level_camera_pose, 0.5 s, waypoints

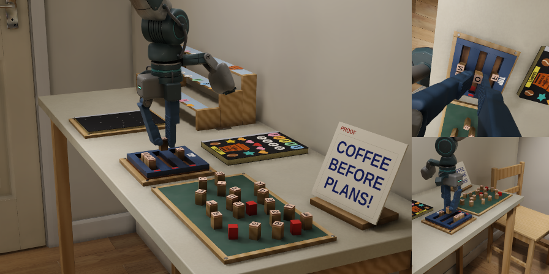R -82 447 1403, 0 100 0, 91 0 41, 15. Camera 502, 0 30 95, 100 0 0
R480612601500600500591500541015

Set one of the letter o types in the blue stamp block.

R480614601500600500591500541011
